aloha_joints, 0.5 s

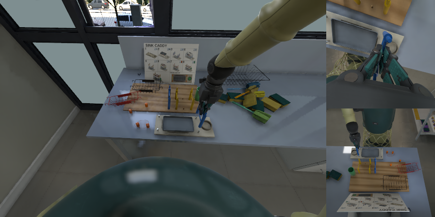R joints 164 4 16 134 -14 -33 20, 509 -126 151, 0 0 -100, 11 -99 0, 5. Torso joints 480. Camera 127 13 574, 64 11 -76, 16 -99 0
[2.864, 0.065, 0.272, 2.334, -0.249, -0.570, 0.346, 0.04, 0.480]

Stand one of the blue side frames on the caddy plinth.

[2.839, 0.052, 0.260, 2.365, -0.256, -0.512, 0.348, 0.00, 0.480]
